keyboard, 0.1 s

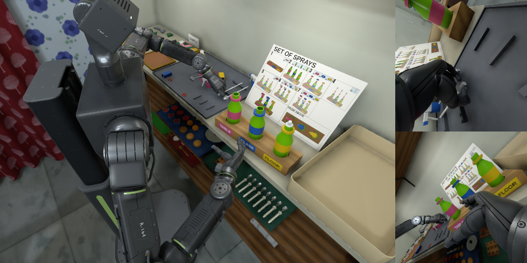R 80 633 561, -34 0 94, 94 0 34, 81, tips 13 -10 103, 18 89 104, 3 90 105, -11 90 102, -24 88 86. L 87 728 990, 30 93 22, -59 0 81, 10, tips 15 -23 90, 15 -55 92, 5 -36 62, -8 -34 55, -18 -33 50. Base. Camera 1569, -3 71 70, 100 4 0

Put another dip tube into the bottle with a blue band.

-
